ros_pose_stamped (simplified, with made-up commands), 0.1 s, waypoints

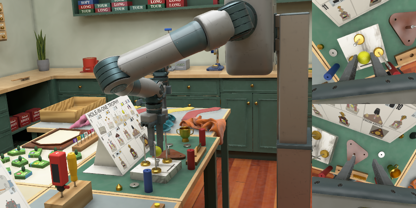R 463 -119 168, 0 0 -100, 18 -98 0, 56. L 414 126 103, 0 0 -100, -28 -96 0, 41. Base. Camera -126 1547 642, 34 -91 -22, -94 -34 -6
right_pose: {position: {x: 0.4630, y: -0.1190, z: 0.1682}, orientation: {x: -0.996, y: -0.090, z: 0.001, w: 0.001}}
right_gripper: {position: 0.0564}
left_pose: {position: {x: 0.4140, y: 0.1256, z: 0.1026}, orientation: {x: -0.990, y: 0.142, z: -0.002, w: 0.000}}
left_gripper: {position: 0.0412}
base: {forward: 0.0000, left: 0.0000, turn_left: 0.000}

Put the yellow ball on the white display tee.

right_pose: {position: {x: 0.4633, y: -0.1197, z: 0.1680}, orientation: {x: -0.996, y: -0.090, z: -0.001, w: -0.003}}
left_pose: {position: {x: 0.4140, y: 0.1256, z: 0.0946}, orientation: {x: -0.990, y: 0.142, z: -0.002, w: 0.000}}
left_gripper: {position: 0.0313}
base: {forward: -0.0002, left: -0.0005, turn_left: 0.000}
